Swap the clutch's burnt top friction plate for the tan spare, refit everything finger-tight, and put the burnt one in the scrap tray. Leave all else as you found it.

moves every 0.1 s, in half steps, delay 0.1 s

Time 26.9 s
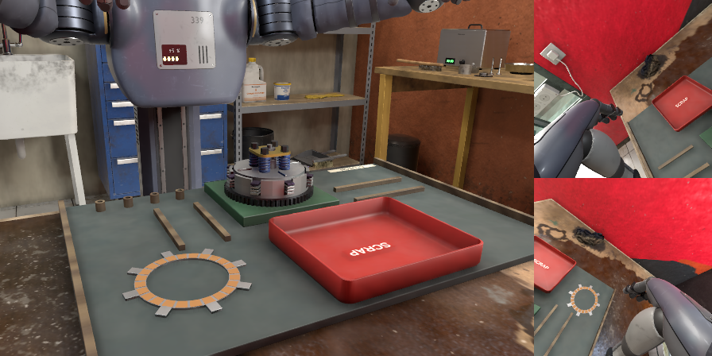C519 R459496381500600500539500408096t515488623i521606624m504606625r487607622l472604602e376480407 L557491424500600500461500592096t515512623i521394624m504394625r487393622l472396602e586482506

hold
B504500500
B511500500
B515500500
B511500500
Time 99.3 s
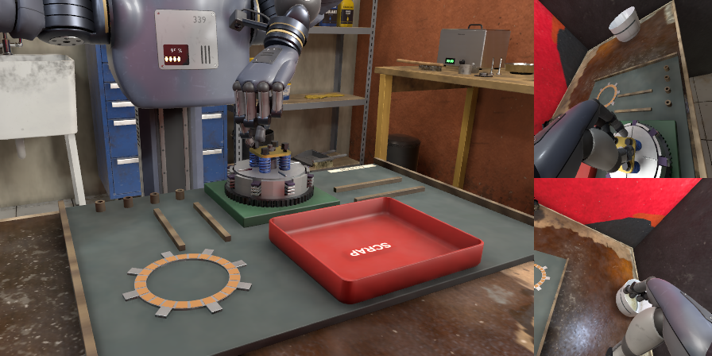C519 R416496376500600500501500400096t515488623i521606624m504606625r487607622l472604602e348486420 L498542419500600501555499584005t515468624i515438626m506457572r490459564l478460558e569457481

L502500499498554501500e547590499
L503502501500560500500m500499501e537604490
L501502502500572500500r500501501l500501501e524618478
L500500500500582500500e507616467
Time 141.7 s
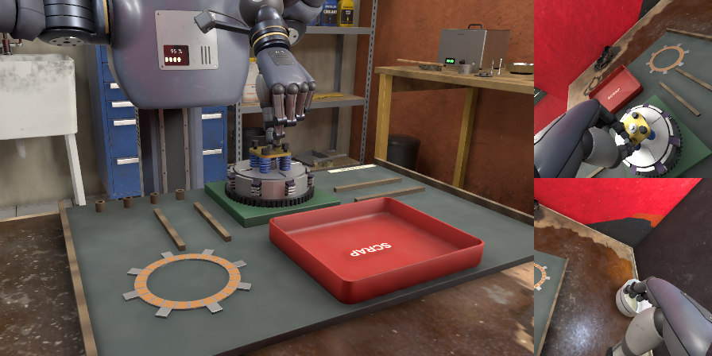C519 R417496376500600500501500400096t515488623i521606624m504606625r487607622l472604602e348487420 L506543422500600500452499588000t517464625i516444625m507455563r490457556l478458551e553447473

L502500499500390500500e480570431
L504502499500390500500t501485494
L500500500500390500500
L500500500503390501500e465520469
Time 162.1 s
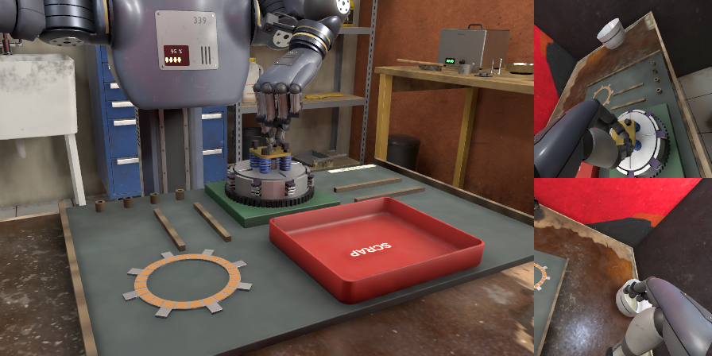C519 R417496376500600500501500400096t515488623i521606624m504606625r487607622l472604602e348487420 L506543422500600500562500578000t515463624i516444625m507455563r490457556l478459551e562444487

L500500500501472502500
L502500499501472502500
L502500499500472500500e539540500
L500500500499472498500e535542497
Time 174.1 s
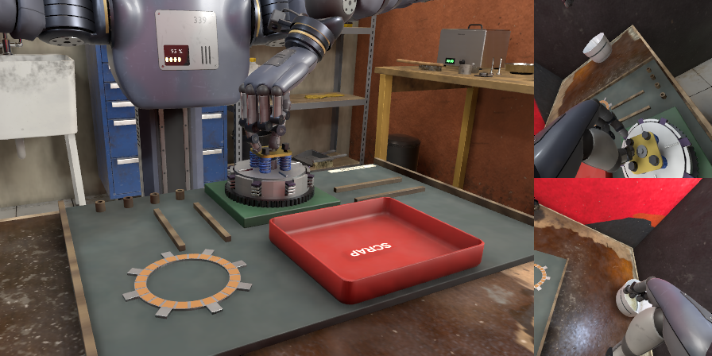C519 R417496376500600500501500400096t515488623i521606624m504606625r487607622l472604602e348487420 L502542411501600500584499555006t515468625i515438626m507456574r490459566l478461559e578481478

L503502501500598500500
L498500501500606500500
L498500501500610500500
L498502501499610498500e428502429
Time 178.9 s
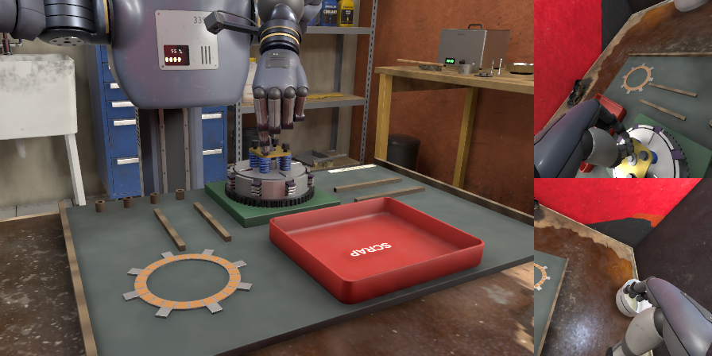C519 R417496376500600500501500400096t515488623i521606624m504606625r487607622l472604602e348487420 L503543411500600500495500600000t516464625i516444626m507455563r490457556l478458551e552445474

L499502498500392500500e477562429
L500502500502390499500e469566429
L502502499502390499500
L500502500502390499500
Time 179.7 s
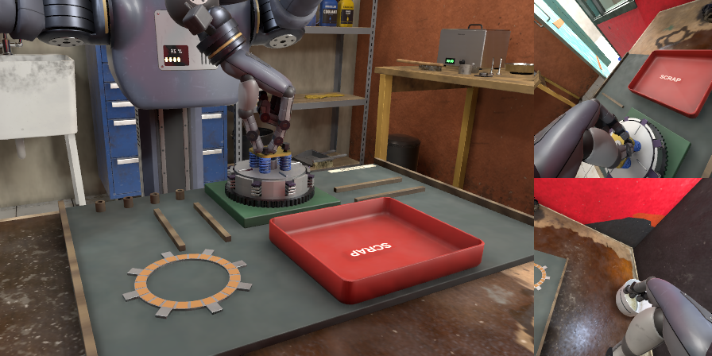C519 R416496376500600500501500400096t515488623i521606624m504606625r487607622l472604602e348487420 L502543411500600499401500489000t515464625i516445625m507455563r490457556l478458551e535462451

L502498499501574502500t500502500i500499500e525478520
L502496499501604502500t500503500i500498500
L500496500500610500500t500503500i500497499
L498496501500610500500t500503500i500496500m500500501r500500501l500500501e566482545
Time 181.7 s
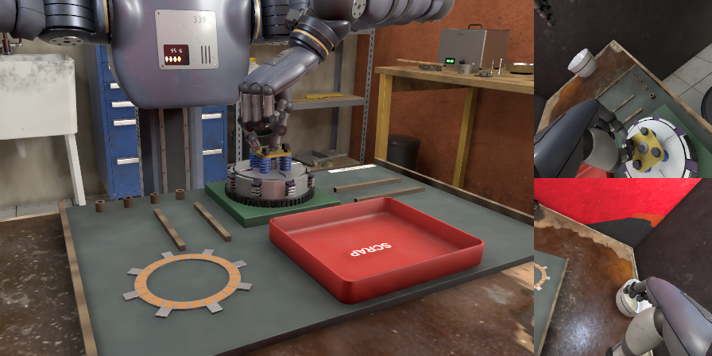C519 R417496376500600500501500400096t515488623i521606624m504606625r487607622l472604602e348487420 L502542411500600500594500533006t515468624i515438626m506457574r490460566l479461559e578491475

L500500500499608498500
L498502501500610500500
Re500500500 L498502501500610500500e424494430
L500502500499610498500
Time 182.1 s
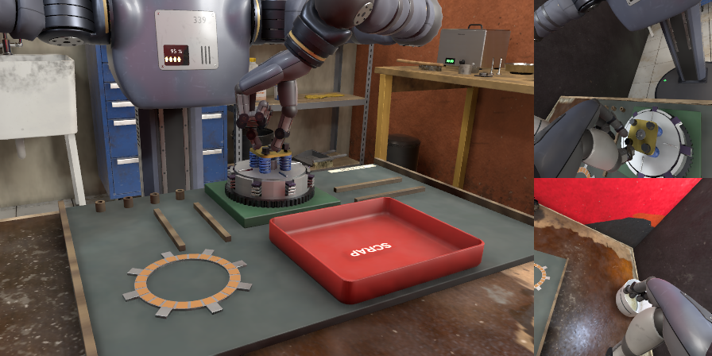C519 R417496376500600500501500400096t515488623i521606624m504606625r487607622l472604602e348487420 L502542411500600500590500456006t515468624i515438626m506457574r490460566l479461559e566499461

L500502500499610496500e422478446
L500504500499610496500e423450454
L502502499499610496500t500495500i501505500e425420466
L502502499499610496500e436434477
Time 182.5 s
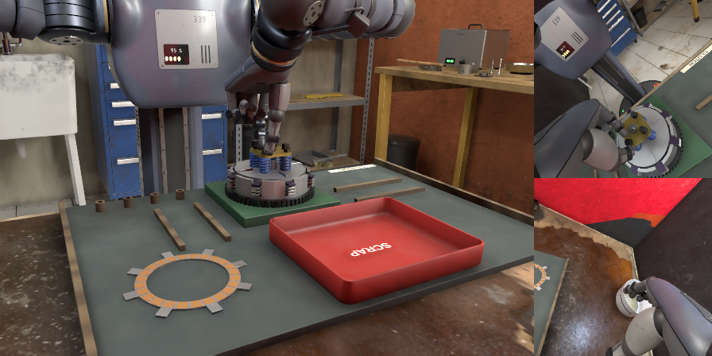C519 R417496376500600500501500400096t515488623i521606624m504606625r487607622l472604602e348486420 L502543411499600500527500404006t515468624i515438626m506457574r490460566l479461559e550493449

L504502499499588498500t500495500i501506500
L504502500500544500500t500499500i500501500e483488494
L504502500499512498500t501494498i501506498m500500499r500500499l500500499
L502502499t501488496i502511496m500500497r500500497l500500497
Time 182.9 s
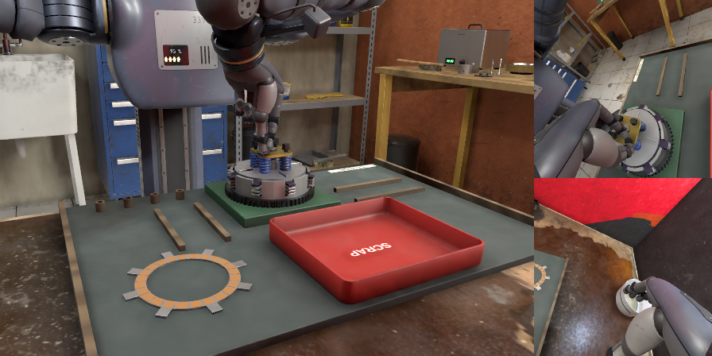C519 R416496376500600500501500400096t515488623i521606624m504606625r487607622l472604602e348487420 L502543411499600500467500405001t515465625i516442626m506457574r490460566l479461559e541484446

Lt502484494i502513494l501500497
Li502513495m500500497r500500497
L500500500500478500500m500500497r500500497l501499498
L500500500498436501500m500500497l501499498
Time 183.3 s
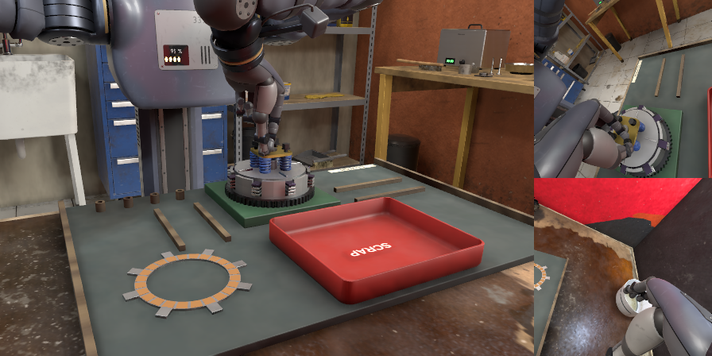C519 R416496376500600500501500400096t515488623i521606624m504606625r487607622l472604602e348487420 L502544411500600500467500406000t515464624i516444625m506456571r490460563l479461557e540484446

L500500500499404503500i502513495m500500497r500500497l500500498e543508518
L500500500501392502500i502514495m500500497r500500497l500500498
L500500500500390500500e568502538
L500500500498392501500t503486495m500500497r500499497l500499498
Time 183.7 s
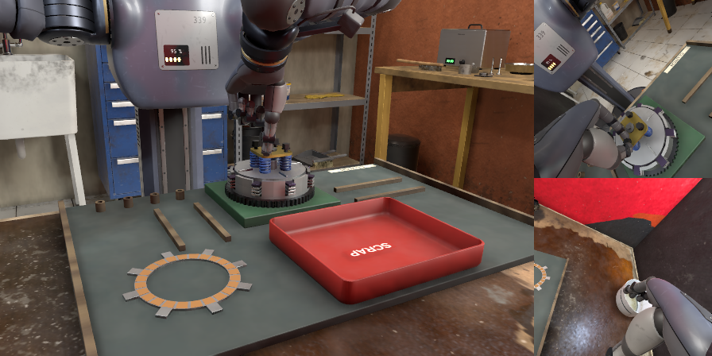C519 R417496376500600500501500400096t515488623i521606624m504606625r487607622l472604602e348487420 L502544411500600500529500404000t514463624i516444625m506456568r490460560l479460554e548486449

L500500500498392501500e577492556
L500500500499390503500m500500497l500499498
L501500497498390501500e569476570
L501500497500392500500m500499498r499499499l500499499e553460567
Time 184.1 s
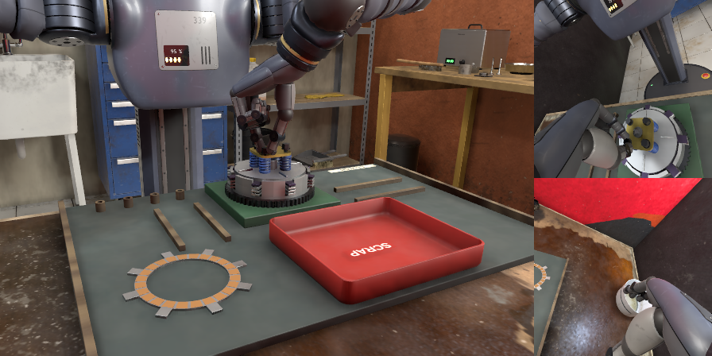C519 R417496376500600500501500400096t515488623i521606624m504606625r487607622l472604602e348487420 L502544411501600500585499448000t514463624i516444625m506456565r490459557l479459552e565484461

L501500497498394501500
L502500499498402501500e519432555
L502500499498412501500r500498499
L499500498498432501500
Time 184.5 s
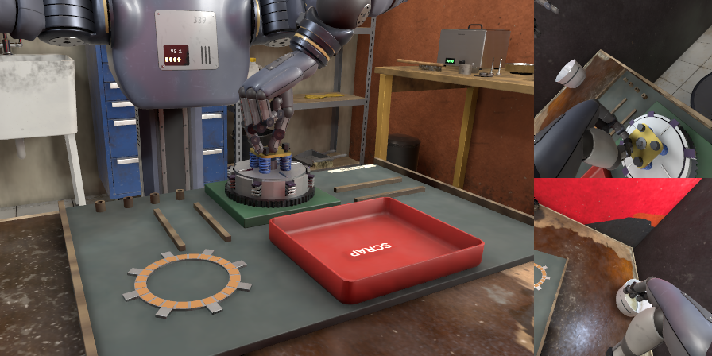C519 R417496376500600500501500400096t515488623i521606624m504606625r487607622l472604602e348487420 L502543411501600501594499534000t515463624i516444625m506455563r490458556l478458551e573473475

L499500498498452501500e460422509
L499500498500462500500
L500500500500466500500
L502500499500464500500
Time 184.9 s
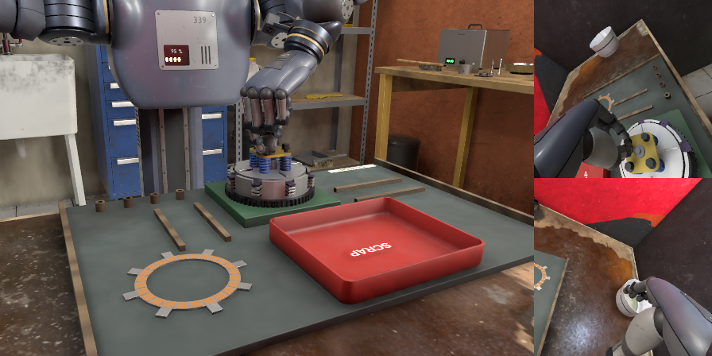C519 R417496376500600500501500400096t515488623i521606624m504606625r487607622l472604602e348487420 L502544411500600500572500570000t515464624i516444625m506455563r490457556l478458551e566455478

L502500499499464498500e406420495
L502500499501470497500e432450496
L502500499502476499500e470478499
L502500499501478502500
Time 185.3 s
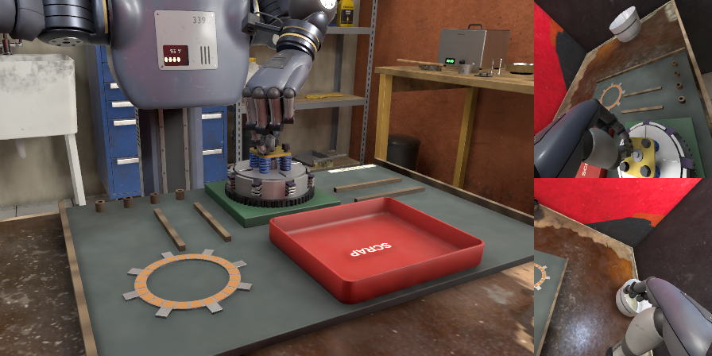C519 R416496376500600500501500400096t515488623i521606624m504606625r487607622l472604602e348487420 L502543411501600500552500585000t515464624i516444625m506455563r490457556l478458551e550440478

L502500499500478500500e506504500
L502500499500478500500
L500500500500478500500
L502500499500478500500
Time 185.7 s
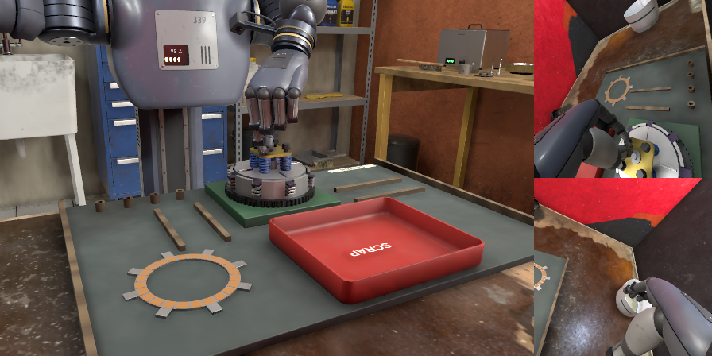C519 R416496376500600500501500400096t515488623i521606624m504606625r487607622l472604602e348487420 L502543411500600501538499593000t515464624i516444625m506455563r490457556l478458551e551441477

L502500499500478500500t503485495i502513495
L500500500500478500500
L500500500500480500500
L502500499500460500500
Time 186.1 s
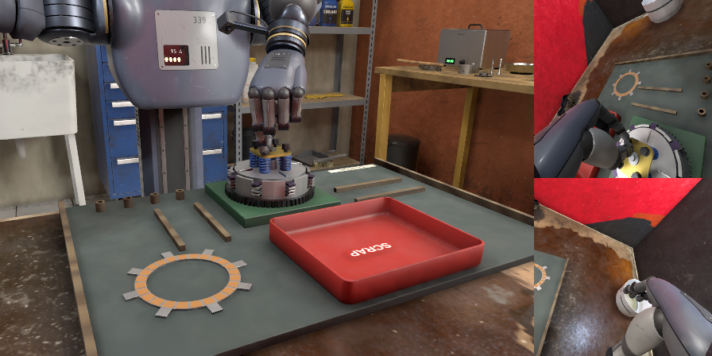C519 R416496376500600500501500400096t515488623i521606624m504606625r487607622l472604602e348487420 L502543411500600500522500598000t515464624i516444625m506455563r490457556l478458551e554444477

L502500499500426500500e482514468
L502500499500404500500e470520454
L502500499500396500500e469536441
L502500499499392498500e477562429
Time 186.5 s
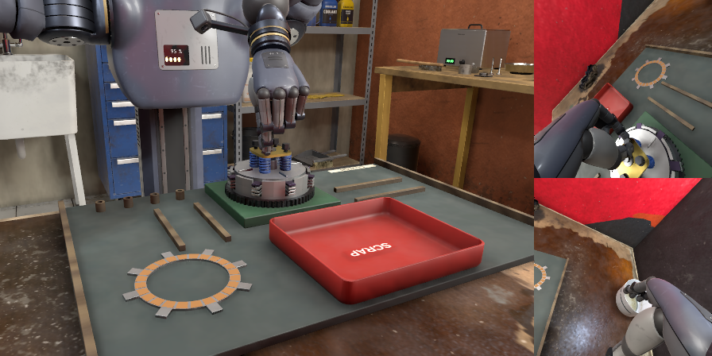C519 R417496376500600500501500400096t515488623i521606624m504606625r487607622l472604602e348487420 L502543411499600500472500596000t516464624i516444625m506455563r490457556l478458551e550447471

L502500499500390500500e466560432
L502500499502390499500
L500500500502390499500
L500500500500390500500e445524463
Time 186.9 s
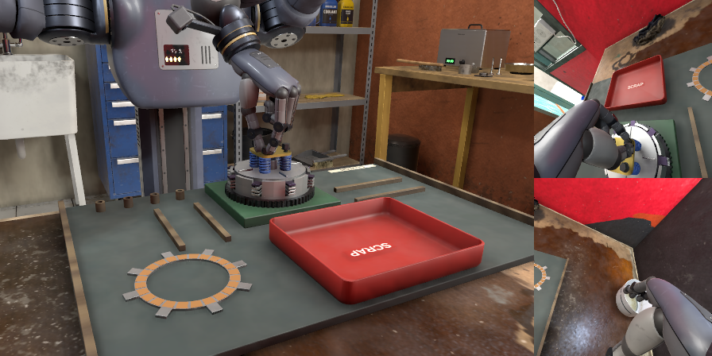C519 R417496376500600500501500400096t515488623i521606624m504606625r487607622l472604602e348487420 L503543411499600500411499545000t515465624i516445625m506455563r490457556l478458551e542458457

L503500501500392500500
L500500500502434499500t502491498i501507498
L500498500502518499500t500499500i500501500
L502496499500584500500t500502500i500499500e529472525
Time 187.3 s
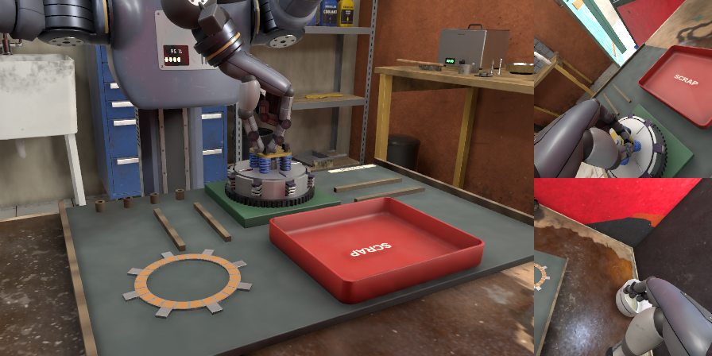C519 R416496376500600500501500400096t515488623i521606624m504606625r487607622l472604602e348487420 L502543411500600500403500476000t515464624i516444625m506455563r490457556l478458551e533463450

L502496499498608501500t500503500i500498500
L500496500500610500500t500503499i500497499e559474542
L500496500500608500500
L500496500500608500500e578492554
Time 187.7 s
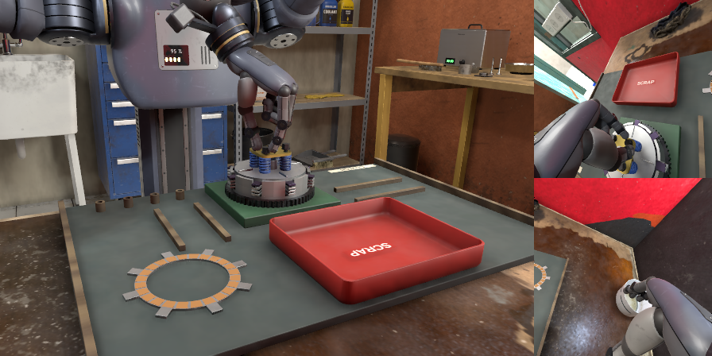C519 R417496376500600500501500400096t515488623i521606624m504606625r487607622l472604602e348487420 L502543411500600500412500547004t515468624i516442625m506455563r490457556l478458551e542457457

L501498502500608500500i499498500m500499503r500501502l500501501
L501498502501608502500m500500505r500502506l501502505e585516562
L500500500501606502500t500500501m500503506r500502505l500502504
L500500500500598500500m500502507r500501507l501502504e561520554
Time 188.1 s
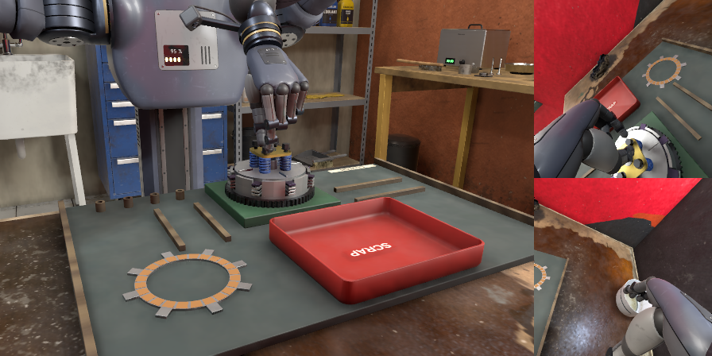C519 R416496376500600500501500400096t515488623i521606624m504606625r487607622l472604602e348487420 L502542411500600500465500594006t515469624i516439625m506455564r490457557l478459551e560458470

L500502500500580500500m500499504r500501505l500501504e532502539
L500500500501564502500m500499504l501500504
L501500497501560502500
L501500497501558502500r500500501e527534509
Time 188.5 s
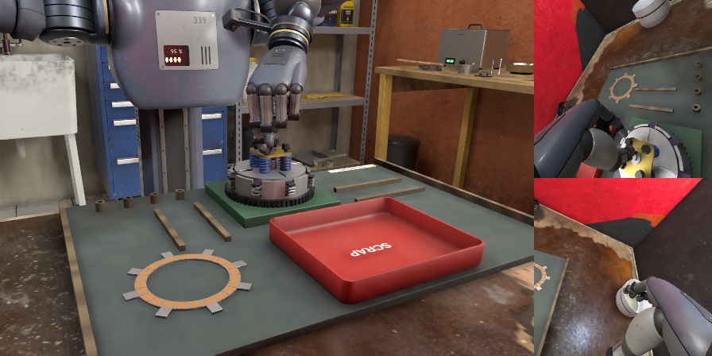C519 R416496376500600500501500400096t515488623i521606624m504606625r487607622l472604602e348487420 L502542411501600501537499593006t515468625i515439625m507456571r490460565l478461558e569460478

L502500499498558501500m500500501e537568503
L502500499498558501500m500500501e540592498
L500500500500560500500e531600490
L500500500500572500500e516604479
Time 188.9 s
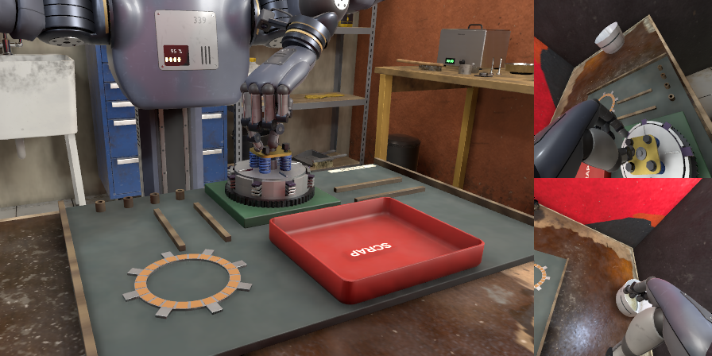C519 R417496376500600500501500400096t515488623i521606624m504606625r487607622l472604602e348487420 L502542411500600500569500572006t515468625i515439625m507456573r490460566l479461559e576473479

L501500502500584500500
L501502502500594500500
L500500500499604498500i500499501
L500500500499608498500e441524428
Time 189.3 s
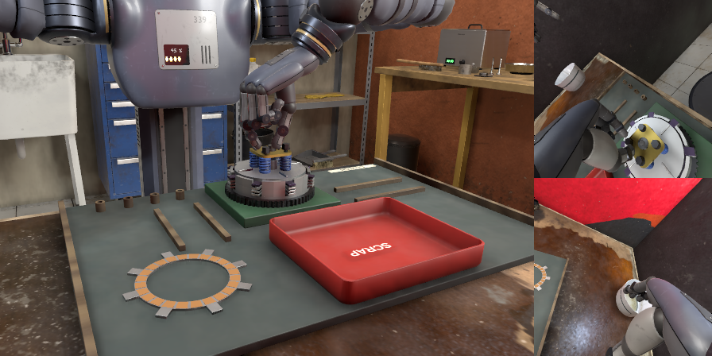C519 R417496376500600500501500400096t515488623i521606624m504606625r487607622l472604602e348487420 L502542411500600500599500514006t515468625i515439625m507456574r490460566l479461559e576491472

L498502501500610500500
L500502500500610500500e425504432
L500504500499610498500
L500502500499610496500e419482445
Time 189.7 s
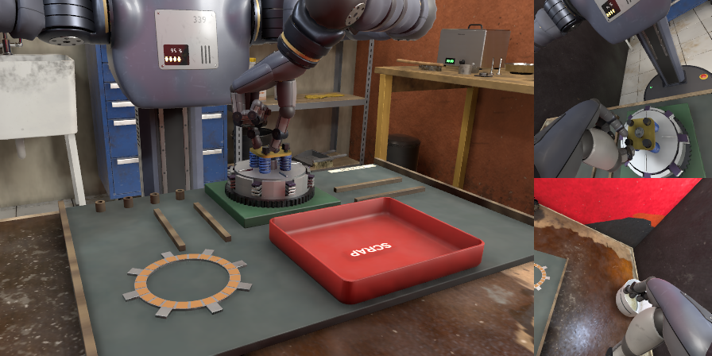C519 R417496376500600500501500400096t515488623i521606624m504606625r487607622l472604602e348486420 L502542411499600500577501436006t515468625i515438626m507456574r490460566l479461559e562495457

L500504500499610496500e423460456
L502502499499610496500t500494500i501507500e428434469
L502502499499610496500e438442479
L504502500499584496500t500494499i501508499
